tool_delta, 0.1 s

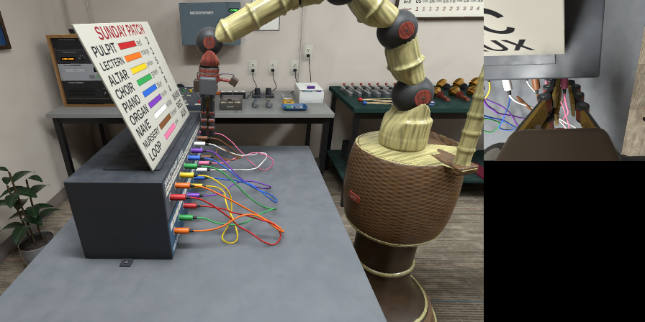R -117 341 992, -7 100 1, 1 0 100, 12. Base. Camera 494, 0 42 91, 100 1 0

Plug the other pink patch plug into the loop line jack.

R503500500500503500515 B500500500
